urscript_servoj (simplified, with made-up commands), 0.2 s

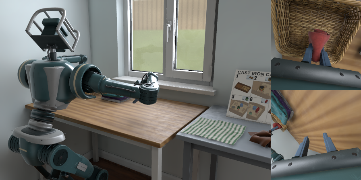R joints 47 80 -46 111 -59 67 45, 406 -261 868, 11 69 -71, -35 -65 -68, 42. L joints 97 36 -99 50 95 -90 9, 608 355 862, 1 4 -100, -7 -100 -4, 20. Torso joints 263. Base. Camera -847 -1060 1291, 82 51 -24, 53 -85 -1
right: servoj([0.8160, 1.3898, -0.8055, 1.9428, -1.0360, 1.1763, 0.7877])
right: rq_move(158)
left: servoj([1.6951, 0.6330, -1.7314, 0.8714, 1.6642, -1.5724, 0.1562])
left: rq_move(210)
set_torso([0.263])
set_base([0.000, 0.000, 0.0000])

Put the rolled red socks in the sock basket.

left: servoj([1.6763, 0.6395, -1.7263, 0.8552, 1.6643, -1.5558, 0.1347])
left: rq_move(211)
set_base([0.000, 0.000, -0.0002])
